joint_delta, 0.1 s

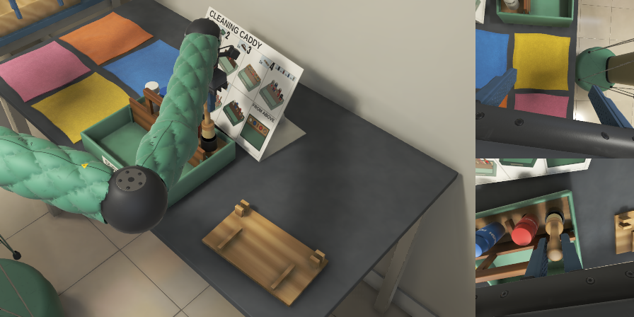R joints 78 72 -79 107 86 -91 37, 708 -493 1012, 0 0 -100, -5 -100 0, 20. L joints 83 44 -72 126 102 -82 -21, 585 37 1144, -9 -39 -92, -98 22 0, 110. Torso joints 703. Base. Camera -31 -1273 1929, 51 46 -72, 67 -74 0

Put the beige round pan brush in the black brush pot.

R498500499500499502501480 B500500500
